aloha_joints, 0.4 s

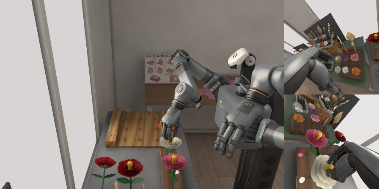R joints 119 45 -87 123 82 -54 70, 430 152 264, 0 0 -100, 74 68 0, 14, tips 16 30 123, 25 60 125, 6 61 124, -14 43 56. L joints 106 136 -58 103 -84 107 -155, 299 478 472, 0 0 -100, -82 -58 -1, 96, tips 17 13 122, 29 -106 123, 6 -107 125, -18 -107 121. Torso joints 583. Base. Camera 594 1067 910, -3 -91 -42, -100 4 -1
[1.854, 2.365, -1.006, 1.803, -1.473, 1.865, -2.702, 1.00, 0.017, 0.013, 0.122, 0.029, -0.106, 0.123, 0.006, -0.107, 0.125, -0.018, -0.107, 0.121, 2.079, 0.779, -1.526, 2.142, 1.430, -0.948, 1.230, 0.15, 0.016, 0.030, 0.123, 0.025, 0.060, 0.125, 0.006, 0.061, 0.124, -0.014, 0.043, 0.056, 0.583, 0.000, 0.000, 0.000]

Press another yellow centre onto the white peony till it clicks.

[1.854, 2.365, -1.005, 1.804, -1.473, 1.865, -2.702, 1.00, 0.017, 0.013, 0.122, 0.029, -0.106, 0.123, 0.006, -0.107, 0.125, -0.018, -0.107, 0.121, 2.078, 0.756, -1.525, 2.112, 1.432, -0.948, 1.223, 0.00, 0.021, 0.064, 0.109, 0.023, 0.041, 0.117, 0.006, 0.045, 0.118, -0.014, 0.042, 0.057, 0.583, 0.000, 0.000, 0.000]
